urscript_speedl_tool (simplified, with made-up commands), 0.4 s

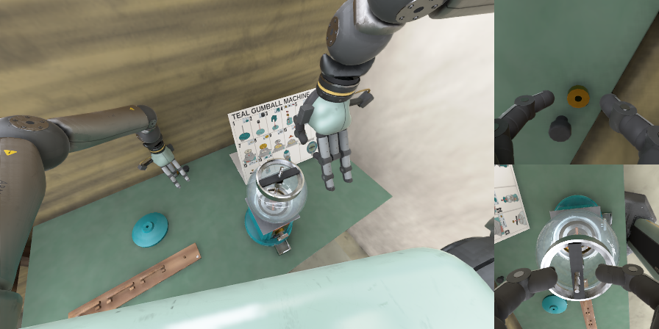R 144 320 282, -1 100 1, 40 1 -92, 33, tips 0 -26 129, 23 98 133, 0 24 131, -23 100 132. L -344 677 474, 0 100 -1, -73 1 68, 44, tips 0 32 145, 23 -102 130, 0 -29 147, -23 -103 129. Base. Camera 726, 0 80 60, 100 0 0

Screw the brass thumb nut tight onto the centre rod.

right: speedl(in_tool([0.000, 0.000, 0.000, 0.00, 0.00, 0.00]), a=5)
right: rq_move(189)
right: set_thumb([0.000, 0.000, 0.000])
right: set_index([0.000, 0.000, 0.000])
right: set_middle([0.000, 0.000, 0.000])
right: set_ring([0.000, 0.000, 0.000])
left: speedl(in_tool([-0.013, 0.003, 0.007, 0.00, 0.00, 0.00]), a=5)
left: rq_move(165)
left: set_thumb([0.000, 0.000, 0.000])
left: set_index([0.000, 0.000, 0.000])
left: set_middle([0.000, 0.000, 0.000])
left: set_ring([0.000, 0.000, 0.000])
set_base([0.000, 0.000, 0.000])
